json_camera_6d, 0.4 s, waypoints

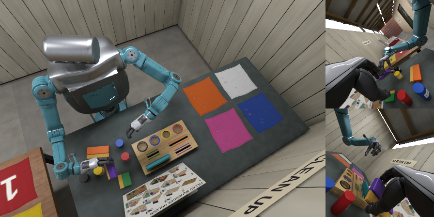R -307 302 999, 65 22 73, 74 -40 -54, 68, tips 15 2 124, 21 85 125, 4 86 125. L -161 132 986, -36 63 68, 63 -38 68, 44, tips 15 -17 125, 21 -76 126, 4 -76 125. Base. Camera 2016, 6 -42 -91
{"right": {"position": [-0.307, 0.302, 0.999], "rotation": [-0.176, -0.888, 0.425, 0.740, -0.404, -0.538], "gripper": 0.068, "thumb": [0.015, 0.002, 0.124], "index": [0.021, 0.085, 0.125], "middle": [0.004, 0.086, 0.125]}, "left": {"position": [-0.161, 0.132, 0.986], "rotation": [-0.691, -0.674, 0.262, 0.628, -0.378, 0.680], "gripper": 0.044, "thumb": [0.015, -0.017, 0.125], "index": [0.021, -0.076, 0.126], "middle": [0.004, -0.076, 0.125]}, "base": [0.000, 0.000, 0.000]}

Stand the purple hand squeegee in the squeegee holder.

{"right": {"position": [-0.284, 0.241, 1.023], "rotation": [-0.347, -0.839, 0.420, 0.557, -0.544, -0.627], "gripper": 0.054, "thumb": [0.015, 0.030, 0.123], "index": [0.021, 0.067, 0.123], "middle": [0.004, 0.077, 0.124]}, "left": {"position": [-0.161, 0.132, 0.986], "rotation": [-0.691, -0.674, 0.263, 0.628, -0.378, 0.681], "gripper": 0.045, "thumb": [0.015, -0.017, 0.124], "index": [0.021, -0.076, 0.126], "middle": [0.004, -0.076, 0.125]}, "base": [0.000, 0.000, 0.000]}
